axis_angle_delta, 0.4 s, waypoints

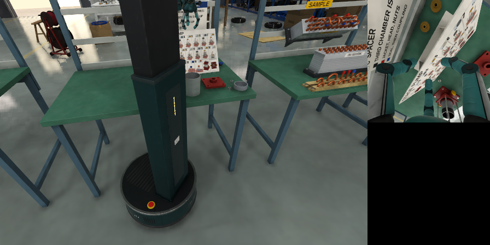R 95 -662 1078, 11 -13 -98, -65 74 -17, 59, tips 0 -38 152, 33 19 153, -33 19 153. Base. Camera -560 577 1328, 40 -68 -62, -87 -49 -3

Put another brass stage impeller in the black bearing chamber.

position: -0.2 0.0 0.0; rotation: 0.08 -0.99 0.06 0.2; gripper: 6.0; thumb: 0.0 0.0 0.0; index: 0.0 0.0 0.0; middle: -0.1 0.1 0.0
base: 1.1 0.0 -0.1
